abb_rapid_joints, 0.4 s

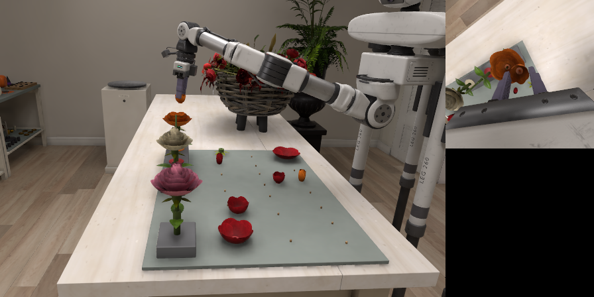R joints 4 109 86 54 -99 -98 -31, 805 -358 1144, 12 -6 -99, -47 -88 0, 38. Torso joints 668. Base. Camera 1036 895 1381, -29 -90 -33, -96 29 4
MoveAbsJ [4.2,109.3,86.2,53.6,-99.2,-97.6,-31.4], vmax, fine, tool0;
g_MoveTo 37.6;
Set_torso [667.6];
Set_base [0.0,0.0,0.0];

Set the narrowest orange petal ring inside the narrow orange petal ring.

MoveAbsJ [3.9,108.6,86.1,54.3,-99.0,-97.1,-31.3], vmax, fine, tool0;
g_MoveTo 37.4;
